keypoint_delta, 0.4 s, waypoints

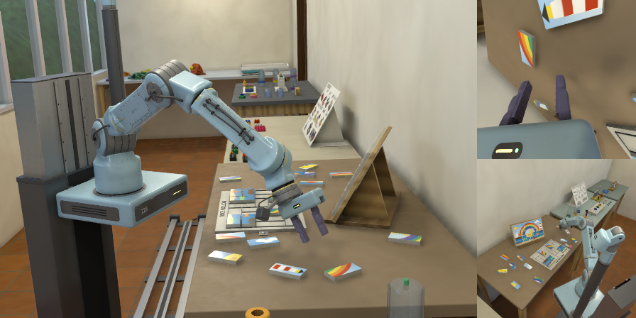R 131 476 1142, 38 86 -34, -73 51 46, 41. Base. Camera 532, -1 25 97, 100 4 0

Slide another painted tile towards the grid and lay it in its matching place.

R548518446509471469523492482 B500500500
